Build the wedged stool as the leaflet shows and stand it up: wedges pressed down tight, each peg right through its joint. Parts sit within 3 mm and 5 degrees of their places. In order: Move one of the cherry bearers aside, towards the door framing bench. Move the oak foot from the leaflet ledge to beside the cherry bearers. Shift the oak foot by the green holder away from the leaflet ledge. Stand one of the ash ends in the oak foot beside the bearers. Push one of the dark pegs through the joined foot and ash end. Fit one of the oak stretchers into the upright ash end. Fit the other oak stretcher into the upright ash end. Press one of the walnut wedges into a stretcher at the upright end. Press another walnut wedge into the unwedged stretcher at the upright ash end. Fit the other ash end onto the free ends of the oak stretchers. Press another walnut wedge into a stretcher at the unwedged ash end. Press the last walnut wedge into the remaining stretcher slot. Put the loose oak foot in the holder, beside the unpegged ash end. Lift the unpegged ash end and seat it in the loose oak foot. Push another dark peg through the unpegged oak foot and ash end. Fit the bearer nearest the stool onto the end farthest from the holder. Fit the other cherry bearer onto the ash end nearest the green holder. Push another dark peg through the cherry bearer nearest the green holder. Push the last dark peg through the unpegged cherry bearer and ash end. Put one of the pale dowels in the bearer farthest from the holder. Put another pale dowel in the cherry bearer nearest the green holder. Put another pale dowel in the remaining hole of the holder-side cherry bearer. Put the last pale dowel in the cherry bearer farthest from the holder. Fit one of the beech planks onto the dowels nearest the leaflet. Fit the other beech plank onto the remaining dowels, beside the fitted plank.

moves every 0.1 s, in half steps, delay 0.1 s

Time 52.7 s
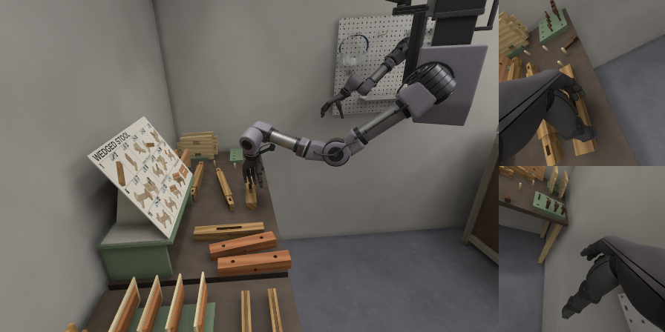C524 R621592642500600500413500550096t515488623i526605624m505606625r484606622l460602603e715504639 L505627506515595473520471406065t515494624i524413626m505413626r486413622l463413609e577584476

L496496507490472499500
L495496509489466501500
L494496508490464502500
L495494509490464502500
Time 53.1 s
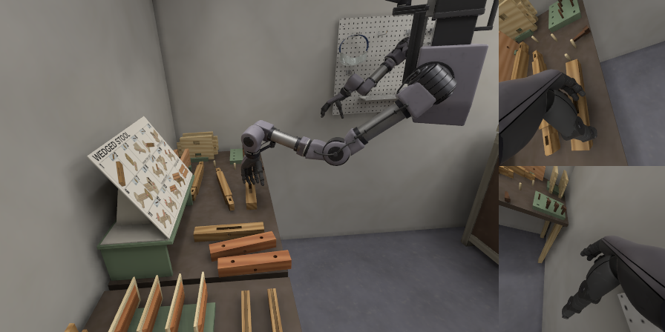C524 R621592642500600500413500550096t515488623i526605624m505606625r484606622l460602603e715504639 L505626507521593471541465416065t515494624i524413626m505413626r486413622l463413609e578585480

L494492510492464504500
L494492510493464505500
L494492510492462506500
L492490509494462508500
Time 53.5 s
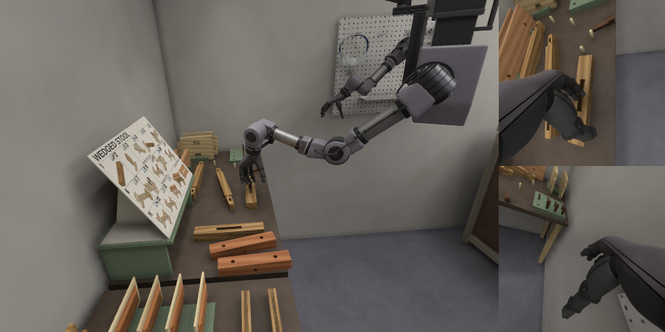C524 R621592642500600500413500550096t515488623i526605624m505606625r484606622l460602603e715504639 L504625509527592473563462433065t515494624i524413626m505413626r486413622l463413609e580585484

L491490511495464509500
L492490509495464509500
L494488510498464509500
L493486512498462512500
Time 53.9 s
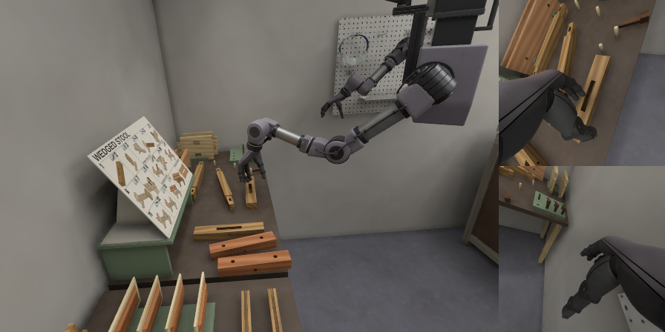C524 R621592642500600500413500550096t515488623i526605624m505606625r484606622l460602603e715504639 L502622512528593477582464455065t515494624i524413626m505413626r486413622l463413609e582586487

L491488511498464512500
L488500511496468515500
L485512511493468518500
L487526515490472521500
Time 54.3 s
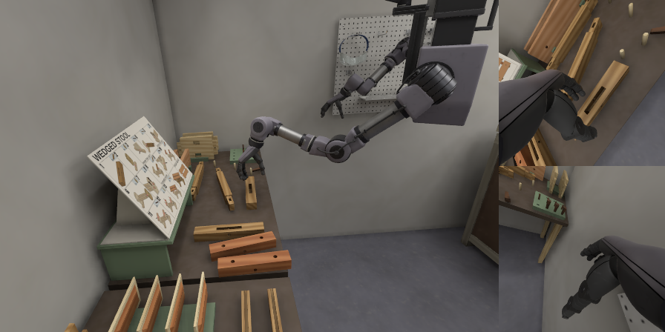C524 R621592642500600500413500550096t515488623i526605624m505606625r484606622l460602603e715504639 L499621514524596482594473479065t515494624i524413626m505413626r486413622l463413609e585586491

L487536518488476524500
L488538524487478528500
L490534528487484528500
L494526526492492522500
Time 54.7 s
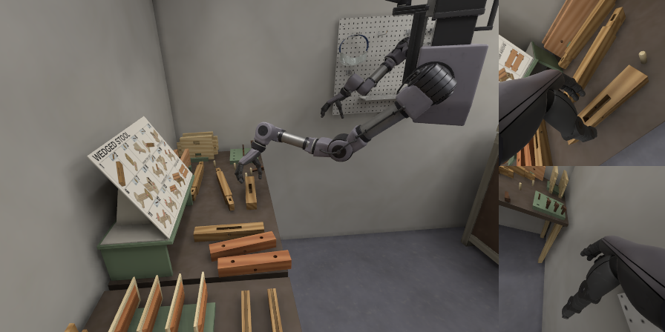C524 R621592642500600500413500550096t515488623i526605624m505606625r484606622l460602603e715504639 L496628519509597478600490499066t515494624i524413626m505413625r486413622l463413609e590588498

L497516519494496516500
L499508510
hold
hold
